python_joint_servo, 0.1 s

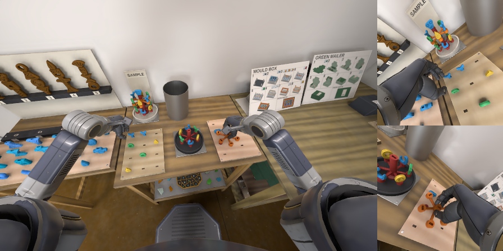R joints 68 45 -78 124 35 -89 27, 434 -209 103, 0 0 -100, 99 13 0, 12, tips 15 33 124, 24 60 125, 6 60 125, -10 41 58, -21 41 52. L joints 73 55 -78 119 38 -86 39, 457 277 112, 0 0 -100, -99 -13 0, 25, tips 15 -27 124, 24 -67 125, 6 -67 125, -10 -40 66, -22 -40 59. Torso joints 639. Base. Head -3 52. Camera 108 -4 594, 62 -3 -79, -5 -100 0
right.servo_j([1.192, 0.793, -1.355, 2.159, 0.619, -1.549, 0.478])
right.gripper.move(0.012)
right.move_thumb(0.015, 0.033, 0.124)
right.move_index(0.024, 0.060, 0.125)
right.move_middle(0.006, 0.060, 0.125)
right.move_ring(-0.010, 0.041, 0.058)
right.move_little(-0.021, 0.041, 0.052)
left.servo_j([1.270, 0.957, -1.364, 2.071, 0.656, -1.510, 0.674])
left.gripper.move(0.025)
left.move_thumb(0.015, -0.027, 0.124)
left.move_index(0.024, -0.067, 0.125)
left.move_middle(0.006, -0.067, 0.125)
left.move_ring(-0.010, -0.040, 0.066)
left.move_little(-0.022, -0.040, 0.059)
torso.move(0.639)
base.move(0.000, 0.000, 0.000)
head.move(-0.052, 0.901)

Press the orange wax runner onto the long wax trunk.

right.servo_j([0.936, 0.851, -1.290, 2.144, 0.573, -1.643, 0.659])
right.gripper.move(0.000)
right.move_thumb(0.016, 0.047, 0.120)
right.move_index(0.023, 0.053, 0.123)
right.move_middle(0.006, 0.052, 0.122)
right.move_ring(-0.010, 0.041, 0.057)
left.servo_j([1.271, 0.957, -1.363, 2.072, 0.657, -1.510, 0.673])
left.move_ring(-0.010, -0.041, 0.065)
left.move_little(-0.021, -0.040, 0.059)
